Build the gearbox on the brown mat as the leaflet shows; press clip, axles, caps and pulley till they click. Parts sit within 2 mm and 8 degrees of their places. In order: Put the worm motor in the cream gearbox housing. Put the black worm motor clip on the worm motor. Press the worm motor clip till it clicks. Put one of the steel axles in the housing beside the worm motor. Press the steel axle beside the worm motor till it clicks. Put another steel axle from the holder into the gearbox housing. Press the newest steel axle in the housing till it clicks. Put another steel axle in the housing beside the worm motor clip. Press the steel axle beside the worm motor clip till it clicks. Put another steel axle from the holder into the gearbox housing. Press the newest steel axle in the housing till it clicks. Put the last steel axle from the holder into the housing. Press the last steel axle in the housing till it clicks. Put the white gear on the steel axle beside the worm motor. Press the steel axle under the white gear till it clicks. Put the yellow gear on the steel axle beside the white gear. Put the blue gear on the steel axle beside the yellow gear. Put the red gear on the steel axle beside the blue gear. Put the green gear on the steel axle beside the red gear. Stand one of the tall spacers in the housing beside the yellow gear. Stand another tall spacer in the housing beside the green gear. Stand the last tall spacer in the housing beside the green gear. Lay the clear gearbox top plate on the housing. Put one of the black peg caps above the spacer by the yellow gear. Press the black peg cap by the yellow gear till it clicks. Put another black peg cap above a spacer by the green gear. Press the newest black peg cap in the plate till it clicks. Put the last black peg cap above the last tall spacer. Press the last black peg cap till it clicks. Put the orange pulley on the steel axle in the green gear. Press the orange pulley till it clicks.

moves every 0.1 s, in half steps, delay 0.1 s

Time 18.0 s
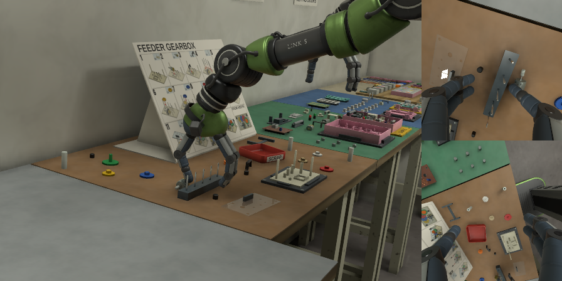C514 R580545608500600500570500429109t500436646i512562646m488562646e669485557 L506588523511599496406512532059t500539646i512463647m488462647e581489479

L491498504
L493496502
L498490501
L502486499
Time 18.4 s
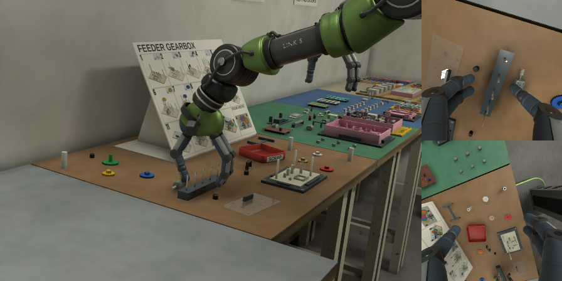C514 R580545608500600500570500429109t500436646i512562646m488562646e669485557 L504588524511599496406512532059t500539646i512463647m488462647e579489480

L509480496
L512476495
hold
L507490498
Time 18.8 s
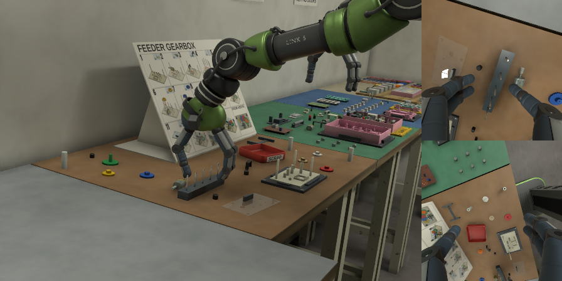C514 R580545608500600500570500429109t500436646i512562646m488562646e669485557 L506585523511599496406512532059t500539646i512463647m488462647e581489479

hold
L502498499
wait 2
L503504497
L504512493
